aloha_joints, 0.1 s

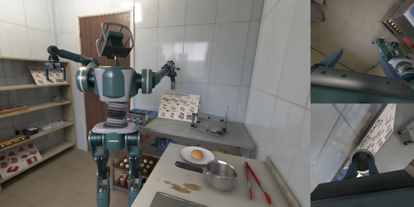R joints 109 34 -106 24 88 -94 53, 608 -513 385, 10 -23 -97, -91 -41 0, 27. L joints 110 0 58 122 55 104 47, 154 472 425, 0 0 -100, 0 -100 0, 110. Torso joints 479. Base. Camera -1061 -193 519, 97 -7 -22, -7 -100 3
[1.922, 0.007, 1.013, 2.129, 0.963, 1.810, 0.829, 1.00, 1.906, 0.596, -1.844, 0.417, 1.544, -1.640, 0.924, 0.25, 0.479, 0.000, 0.000, 0.000]

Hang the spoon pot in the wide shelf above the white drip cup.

[1.923, 0.006, 1.012, 2.130, 0.963, 1.811, 0.828, 1.00, 1.906, 0.596, -1.844, 0.416, 1.544, -1.640, 0.923, 0.32, 0.479, 0.002, 0.003, -0.019]
